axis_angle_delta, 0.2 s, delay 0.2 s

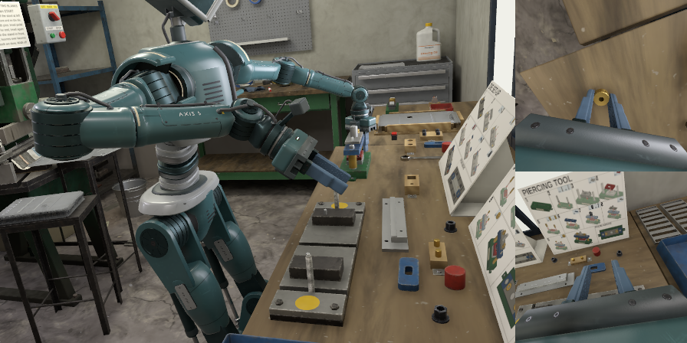R 469 -333 223, 81 1 -59, 1 -100 -1, 38. L 419 606 14, 0 1 -100, 85 -53 0, 26. Base. Camera 579 -1086 502, -32 90 -31, 95 29 -12

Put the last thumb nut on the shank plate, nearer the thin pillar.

left position: 0.0 -0.8 4.8; rotation: 0.00 0.00 1.00 14.1; gripper: 0.0
base: 0.0 0.0 0.0
